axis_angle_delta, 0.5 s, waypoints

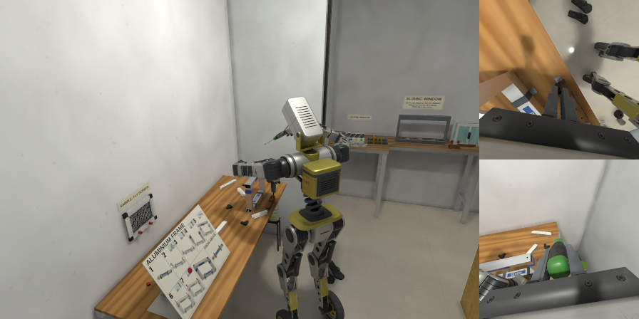R 552 -112 410, 67 47 -57, 64 -75 14, 28. L 408 25 71, 0 0 -100, -100 -2 0, 7. Base. Camera -1148 864 1061, 86 -33 -39, -38 -92 -6

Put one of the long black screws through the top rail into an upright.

right position: 0.0 0.0 0.0; rotation: 0.49 -0.87 -0.09 0.1; gripper: 0.0
left position: 3.7 0.8 19.7; rotation: -0.02 0.04 1.00 13.3; gripper: 0.0
base: 0.0 0.0 0.0
